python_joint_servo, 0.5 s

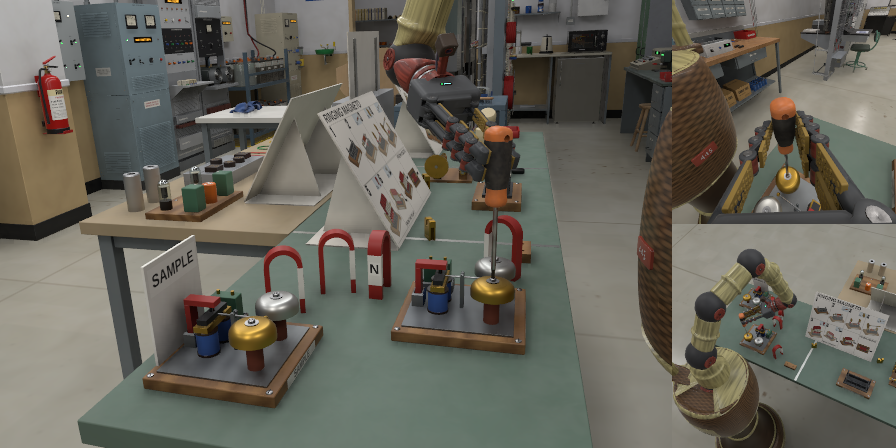R joints 21 33 33 94 37 83 14, 406 38 245, -44 81 -39, 88 48 -1, 32. Torso joints 401. Base. Camera 444 798 400, 21 -93 -31, -98 -20 -5
arm.servo_j([0.360, 0.569, 0.567, 1.641, 0.652, 1.453, 0.241])
arm.gripper.move(0.032)
torso.move(0.401)
base.move(0.000, 0.000, 0.000)

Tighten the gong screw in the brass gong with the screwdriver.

arm.servo_j([0.496, 0.454, 0.649, 1.804, 0.887, 1.306, 0.208])
arm.gripper.move(0.000)
